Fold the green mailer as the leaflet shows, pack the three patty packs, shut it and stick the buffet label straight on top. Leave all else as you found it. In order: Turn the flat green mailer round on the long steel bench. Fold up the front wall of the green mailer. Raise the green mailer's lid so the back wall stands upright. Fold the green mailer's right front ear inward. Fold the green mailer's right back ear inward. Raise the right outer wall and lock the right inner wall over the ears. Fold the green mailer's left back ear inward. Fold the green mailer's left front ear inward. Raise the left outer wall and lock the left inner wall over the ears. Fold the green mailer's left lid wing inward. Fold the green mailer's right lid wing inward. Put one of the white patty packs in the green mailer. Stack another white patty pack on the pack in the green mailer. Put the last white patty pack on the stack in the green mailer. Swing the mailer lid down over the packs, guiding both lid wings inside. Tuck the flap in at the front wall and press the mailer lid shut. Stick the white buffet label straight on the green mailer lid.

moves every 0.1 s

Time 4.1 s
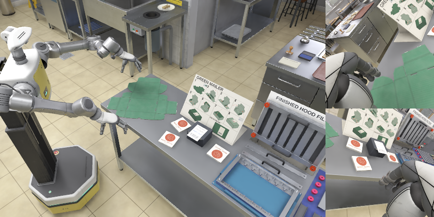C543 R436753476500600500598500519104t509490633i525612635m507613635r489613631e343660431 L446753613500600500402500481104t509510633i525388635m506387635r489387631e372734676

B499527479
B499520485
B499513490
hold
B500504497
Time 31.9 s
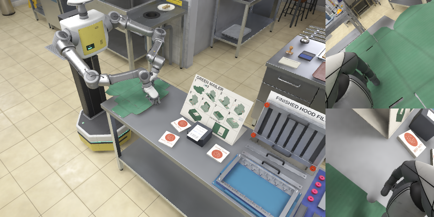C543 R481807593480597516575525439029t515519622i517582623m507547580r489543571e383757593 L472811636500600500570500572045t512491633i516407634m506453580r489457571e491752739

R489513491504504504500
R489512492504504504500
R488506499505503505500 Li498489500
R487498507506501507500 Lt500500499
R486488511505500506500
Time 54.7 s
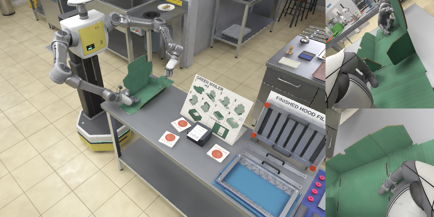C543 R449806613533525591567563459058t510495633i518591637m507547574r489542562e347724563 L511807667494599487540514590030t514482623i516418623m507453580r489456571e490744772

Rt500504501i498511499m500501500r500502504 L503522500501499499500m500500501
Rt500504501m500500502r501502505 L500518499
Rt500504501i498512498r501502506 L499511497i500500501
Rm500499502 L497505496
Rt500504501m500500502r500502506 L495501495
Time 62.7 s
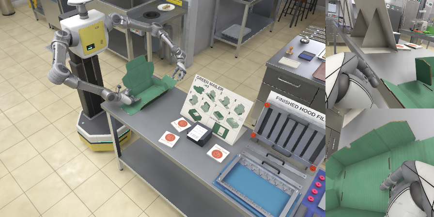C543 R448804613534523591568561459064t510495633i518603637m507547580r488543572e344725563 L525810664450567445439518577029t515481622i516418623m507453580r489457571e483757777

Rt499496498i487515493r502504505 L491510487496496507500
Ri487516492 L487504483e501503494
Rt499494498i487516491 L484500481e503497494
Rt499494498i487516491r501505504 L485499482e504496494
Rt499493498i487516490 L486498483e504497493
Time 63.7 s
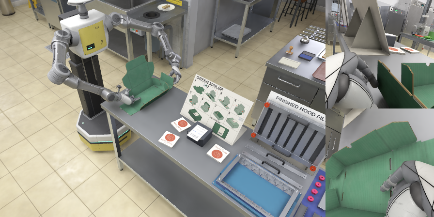C543 R448804613534523591568561459065t509493631i516601637m507547580r490544571e344725563 L515808651451564442436518574029t515481622i517419623m507453580r489457571e486755773

Rt499494498i488514489 L491488489503500497500i500498501
Rr500504506 L489487488505500495500
L486487486505501495500e505488496
Ri489514494 L488487489505500494500i500499502e491525505
L491491491506498494500e488534505
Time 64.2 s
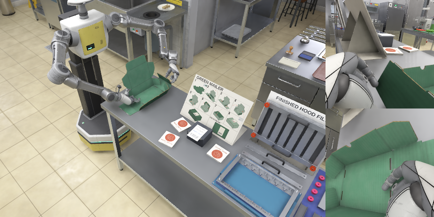C543 R448804613534523591567562459067t509492631i516602632m507547580r491543570e345724563 L511802647456572446437518575030t515481622i516417623m507453580r489457571e488748773

Ri489515497r499505507 L490488488507498492500i500500502
L487486484507498492500
Rr499506506 L490490488505498494500
Ri489516496r499506506
Ri490516496 Li500499500
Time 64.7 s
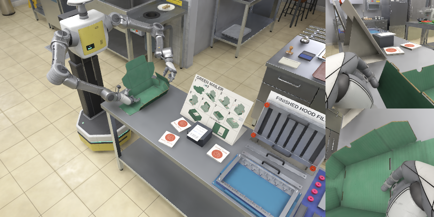C543 R448804613535522591567562459067t509490630i515601636m507547580r490543571e344725563 L507796642466580451436518574029t515481622i516418624m507453580r489457571e486756771

hold
Ri490518493
Ri491519492 Li500499500
Ri491520492 L502502497501502500500
L512508494500505502500i500499500
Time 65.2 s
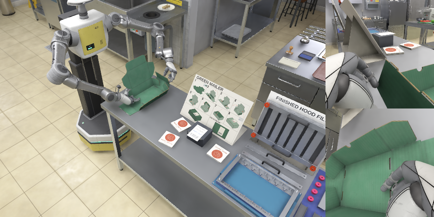C543 R448804613535523591567562459068t509490630i516601636m507547580r489544571e344725563 L508797642465580452437517576029t515481622i516418624m507453580r489457571e486755771

Ri491520492 L523514492498508503500
L528518495497507505500
Ri491521492r499505507 L525519498496505505500
L518520499496504506500i500501500
Ri490522492 L513521497496502506500
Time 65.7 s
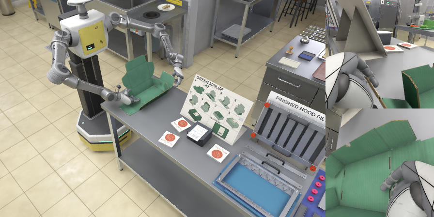C543 R447804613535523591566562459068t509490630i517602635m507547580r489543572e344724563 L519806641452573451443518581030t514481622i516417624m507453580r489457571e490751761

L508518491497501505500
L503514485499501503500
Ri489522492 L496509482500501502500e500505482
Rr500506506 L490503483502501501500
Rr500506505 L490497487506505498500
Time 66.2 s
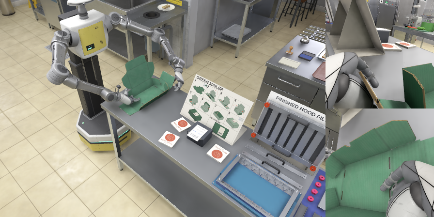C543 R447804613535522591566562459068t509490630i517602636m507547580r488544572e344725563 L518811634448570452444515582029t515481622i516418624m507453580r489457571e489758752

L492493490510509495500
Rr501505505 L493491491511512493500
Ri489523490 L493491491511512493500
L492490491512511493500
Ri490524490 L491489490512508493500
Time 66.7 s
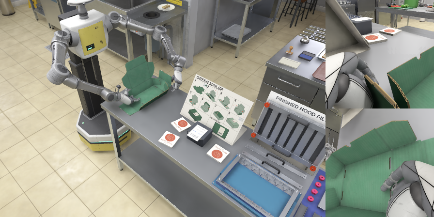C543 R448804613535522591567562459069t509490630i516602636m507547580r489544571e344725563 L514807631450583477463503593030t514481622i516418624m507453580r489457571e492749743

Rr500504506 L490489489512505493500
L489489488511503493500t500499500
Ri490525490 L488490490508503494500
L487493494505505496500
Ri490526490 L487496501502509498500
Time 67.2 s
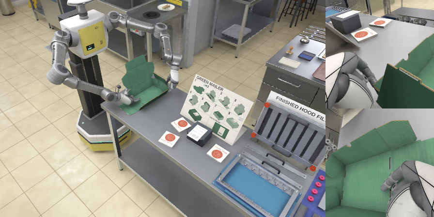C543 R447804613535522591567562459069t509489630i516602636m507547580r489543572e344725563 L508802627458590493470494595029t515481623i516418624m507453580r489457571e494741737

L487497505500512499500t500499499
L487499508499510500500
Ri490527488r500504505 L487501507499506500500e501498506
Rt500499500 L489501502500503500500i500500499
Rt500499500i490528487 L492502498
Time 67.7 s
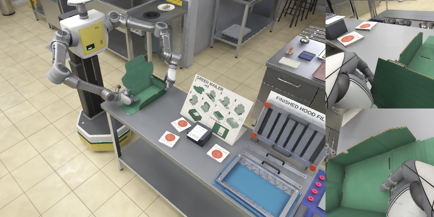C543 R447804613534522591567562460069t509489630i516601637m507547580r489543572e345724563 L503801630458591497482495598029t515480622i516418623m507452580r489457571e495739739

L492502495t500501500m500501500
Rt500501500i490526487r501504504 L493502495
Ri490525488 L494502496m500502500
Ri490523488
Ri490522489 Lt500498501
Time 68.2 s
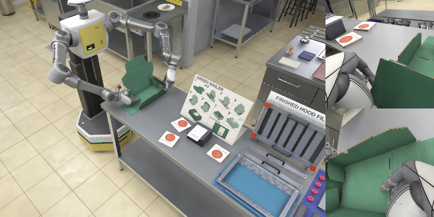C543 R448804613534522591567562460068t509489630i516599638m507547580r490543571e345723563 L502801629458591497483495598031t514483622i516418623m506453580r489457571e495740738

Rt500501501i491520490 Lt500497501i500500501
Rt500502501i491518490
Ri492516490r500505505 Lt501496500
Rt501504501 Li500501500
R494519503506503503500i492516490 Lt501495500
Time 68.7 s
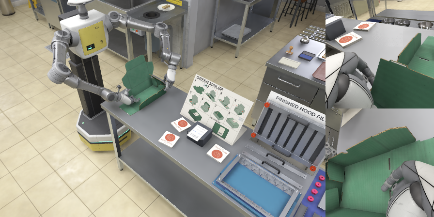C543 R448804613534523591567562460068t509490631i515601633m507547580r490543570e345723563 L502801629458591497483495598031t514483622i516418624m506453580r489457571e495739738

R493519503508505500500i492515494r500505506 Lm501501500
R493518502509508497500t501503501i493516496 Lt501494500
R494518503509510498500t501503501r500505507
R495518503509512500500i495515498
R496519503508513501500t501503501i497514498 Lt501493499i500501500
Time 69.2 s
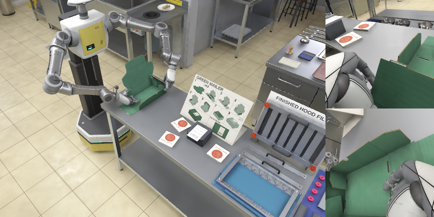C543 R448804612546518587566559453067t509493632i512604634m507547580r489543571e329745564 L502801629458591498483495598031t514483623i516418624m507453580r489457571e495739738

R497519502508514503500t501504501
R498519501507513505500i499514497r500505506
R500520501506512507500t501505501i499513497 Lt501492499m499500499
R500520501505510510500i500514496
R500520501505508510500i499515496
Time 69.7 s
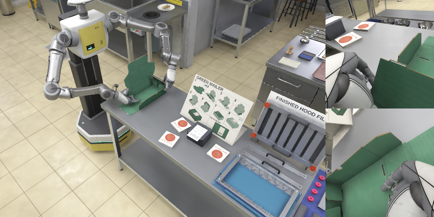C543 R449804611557521579554564445062t510496633i516601636m507547580r488543572e319765571 L502801629458591498483495598031t514482622i516418624m506453580r489457571e495739738

Rt500503500 Lt501491499
Rt501503500i498518495
R497520501505503504500t501504501i498519494
Ri498520494 Lt502490498
Rt501504501
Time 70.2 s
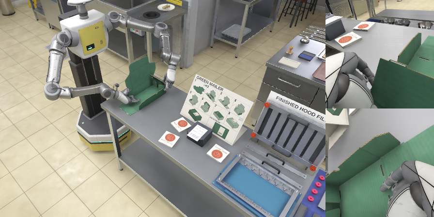C543 R450804611558521579552565444061t510497633i517600636m507547580r488543572e320765572 L502801629458591498483495598031t514482622i516418624m506452580r489457571e495739738

Rt501505501i497521494 Lm501501500
Ri497522493 L496502498499499501500m501502500
Rt501506501r501505505 L496501500494495502500t502489498i501502499
Ri497523492r502505505 L496499502488491504500
L496498504484489505500
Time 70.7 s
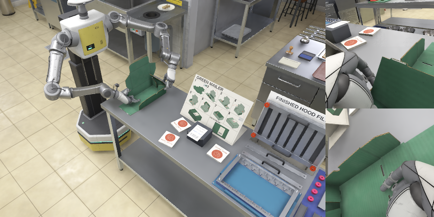C543 R450804611558522579552565444061t510497633i517601636m507547580r489544571e320765571 L502801630456588485476504597029t515481621i517417624m507454580r489457571e494741743

Rt501507501i496523492 L495498504483488506500i500502499
Ri496523492 L495498504483488506500m499499500
L494497504483488506500i500505499
L494498503483488505500t501493501
Rt501507502i496524493r500504506 L494499503483488505500i501507499
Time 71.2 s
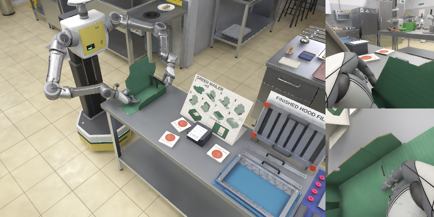C543 R450804611558522579552565444060t510499633i517602635m507547580r490544572e320765571 L502798632455576453458529586025t515476620i516416623m506453580r489457571e491749758

L495500503483489502500
Rr500504505 L494499501483490499500t501496501
Ri495524491 L493498500483492494500t500498501
Ri494525490 L493498501484493491500t500500502
Rt501505501 L493498501485495488500t500501503i501507498
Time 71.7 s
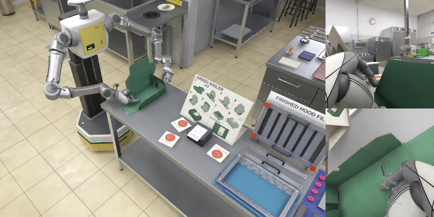C543 R449804611559522578551565443059t510499634i518601637m507547580r490544572e320766572 L501796634469563429452554569023t516474621i516417624m506453580r489457571e481767769

Ri493526489 L493499500487498486500t499502503
L492499497491502486500t499503502
Rt501505500i493526488r500503504 L491500495495506486500t499504502i501508497
Rt501504500i493524489 L490501493500511488500t499504502i500499500
Ri492522489r500503503 L491502492504514490500t499504502i499496501
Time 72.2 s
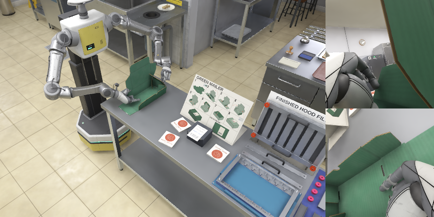C543 R449804611559522578551564443058t510500634i518601637m507547580r489544572e320766572 L500795634478563425472569566023t515477622i517422622m506453580r489457571e483763769

Ri492520490 L491502492507515492500t499504502i499495502
Ri492518490 L491503493508515493500i499496501
Rt501503501i492516490 L491503494509516492500t500501501
Ri491515491 L492503495509516492500
L493504495509516492500
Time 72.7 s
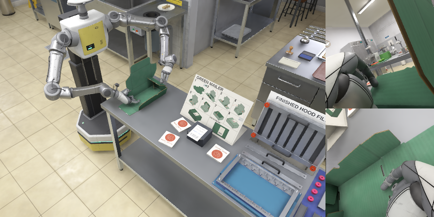C543 R450804611559523577550565443060t510499634i518602633m507547580r489543571e320766572 L497796633471576442502561579033t514484623i516417623m506453580r489457571e495734755

Rt500503501i490515496 L493504496509516493500i500501500
L493504496509516493500t500495500i500503500
Ri489516496r500504505 L494505497510516492500t501492499i501506499m500500498r500500499
L495505498510516492500t501492499i501506499m501500497r500500498
L495505498510516492500t501493499r500500497
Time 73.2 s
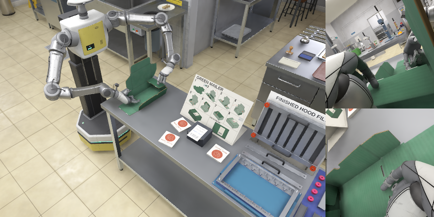C543 R450804611560522577550565442060t510498634i517602634m507547580r490543571e320767572 L494797633469589466536544582029t514482623i517421623m507453578r489456570e497719738

Ri489517495 L496505498510515491500t500494499
L496505499510514489500m500500499
Rt501504500 L496505499510513488500t500494499i500502500
Ri489518494 L497505499510512487500i500502500
Ri489519493 L498505499511511486500t500494499i500503500e493483474
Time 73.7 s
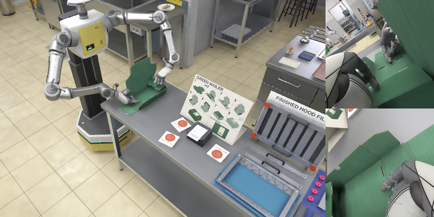C543 R450804611561522577550564442058t510500634i516601636m507547580r490543571e319768573 L493800633483598487561521577025t515479622i517423622m507453577r489457568e495709724

Rt500502500i489520493 L498506499511509486500t500493499i500504500e493485477
Rr500504505 L499507499512507485500t500492499i500504500m500500499r500499499e493487479
Rt500501500i489521492 L499508500513504485500t501492499i501505500e492486479
Ri489522491 L501511502513502486500t501490498i501506500m500500499e491487478
L502513503512502487500t501489498m500500499r500500499e491489478
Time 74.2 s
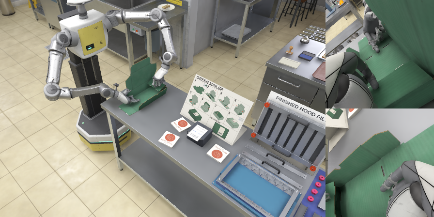C543 R449804611560521577551564442058t510500634i516601637m507547580r489544572e319768573 L493800633506600507568491573026t515480623i518424619m507453576r489456567e491701714

Rt500500501i489522490r499504505 L504514505511502488500t501488497i500507502e492493480
Ri489523490 L505516506511501490500t501486496m500500499r500500499e493498482
R498520502t500500501i489523490 L506517507510501492500t501485496i500507504r500500499e493499484
L507518508508502493500t501484495i500508504m500500499e495502486
Rt500501500i488522490r500503504 L508519510507502494500t501483495r500500499e497504491
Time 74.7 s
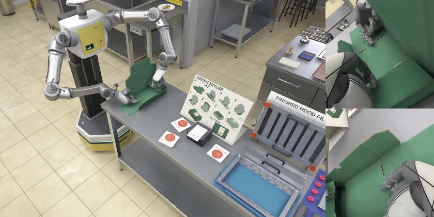C543 R449804611560521577551565443061t510498634i517602636m507547580r489544572e320767573 L493800633516597517566477571027t514481624i518424615m507453574r489456566e489697708

Ri487522490 L509520511506502495500t502482495i501509505m500500499e499507494
Rt500501499r501503504 L510521512t502481495i501510505e500508496
Ri487522490 L511522513505501496500t502481495i501511505m500499499r500499499e501510498
L512522514t502480494i501512505m500499499
Ri487523490 L513523514t502480494i501513505m500500499
